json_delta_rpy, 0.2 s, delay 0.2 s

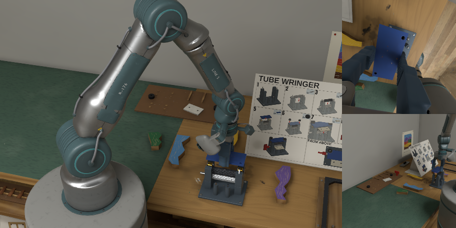R 393 -248 134, -2 0 -100, -97 -25 2, 55. Base. Camera -662 -732 1238, 66 43 -62, 52 -85 -3

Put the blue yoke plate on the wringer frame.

{"arm": {"position": {"x": -0.8, "y": -0.4, "z": -6.8}, "grip": 0.50}}
